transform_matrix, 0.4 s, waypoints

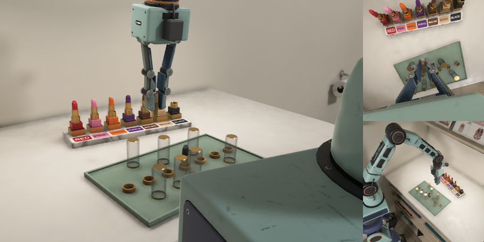R 545 -2 127, 8 2 -100, 19 -98 -1, 14. Camera -92 263 328, 84 -43 -34, -44 -90 4
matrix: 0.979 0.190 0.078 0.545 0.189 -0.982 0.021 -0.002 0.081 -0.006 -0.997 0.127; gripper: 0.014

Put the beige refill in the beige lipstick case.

matrix: 0.978 0.189 0.085 0.691 0.188 -0.982 0.019 -0.073 0.087 -0.003 -0.996 0.130; gripper: 0.012
